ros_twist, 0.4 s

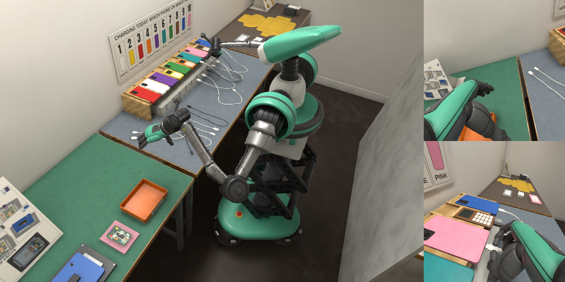R 651 -458 115, 45 -4 -89, -5 -100 2, 2, tips 17 34 106, 20 58 108, 7 45 63, -10 43 56, -22 42 51. L 436 428 203, 7 -16 -98, -91 -42 0, 96, tips 15 12 123, 21 -106 124, 4 -106 125, -13 -107 122, -28 -104 102. Base. Camera -70 1033 1014, 28 -64 -72, -89 -45 6

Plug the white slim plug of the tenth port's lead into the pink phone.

right_twist: {linear: {x: -0.014, y: -0.001, z: -0.001}, angular: {x: 0.00, y: -0.01, z: 0.06}}
right_gripper: {position: 0.000}
right_thumb: {thumb_x: 0.000, thumb_y: 0.000, thumb_z: 0.000}
right_index: {index_x: 0.000, index_y: 0.000, index_z: 0.000}
right_middle: {middle_x: 0.000, middle_y: 0.000, middle_z: 0.000}
right_ring: {ring_x: 0.000, ring_y: 0.000, ring_z: 0.000}
right_little: {little_x: 0.000, little_y: 0.000, little_z: 0.000}
left_twist: {linear: {x: 0.000, y: 0.000, z: 0.000}, angular: {x: 0.00, y: 0.00, z: 0.00}}
left_gripper: {position: 0.096}
left_thumb: {thumb_x: 0.000, thumb_y: 0.000, thumb_z: 0.000}
left_index: {index_x: 0.000, index_y: 0.000, index_z: 0.000}
left_middle: {middle_x: 0.000, middle_y: 0.000, middle_z: 0.000}
left_ring: {ring_x: 0.000, ring_y: 0.000, ring_z: 0.000}
left_little: {little_x: 0.000, little_y: 0.000, little_z: 0.000}
cmd_vel: {linear: {x: 0.001, y: 0.000}, angular: {z: 0.002}}
